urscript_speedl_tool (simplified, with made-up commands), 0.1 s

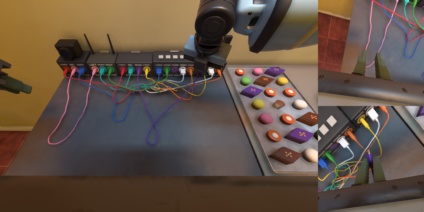R 144 296 350, 17 94 30, 87 0 -49, 11. L -355 244 223, 0 94 35, 100 0 1, 19. Base. Head 0 55. Camera 430, 0 82 57, 100 0 0

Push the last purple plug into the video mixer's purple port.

right: speedl(in_tool([0.008, -0.069, -0.001, 0.14, 0.01, -0.28]), a=5)
right: rq_move(255)
left: speedl(in_tool([0.000, 0.000, 0.000, 0.00, 0.00, 0.00]), a=5)
left: rq_move(210)
set_base([0.000, 0.000, 0.00])
set_head([0.00, 0.00])
